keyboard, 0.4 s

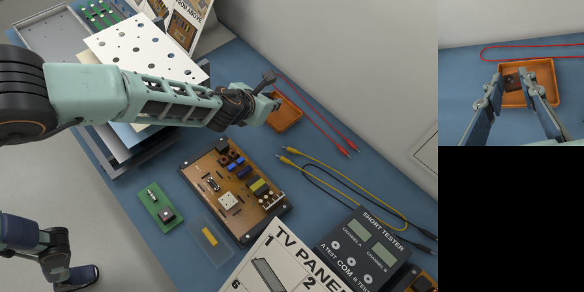R 134 689 560, 47 64 61, 78 2 -62, 27. Base. Camera 754, 0 85 52, 100 0 0

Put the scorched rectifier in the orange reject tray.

> d1 f1 x12
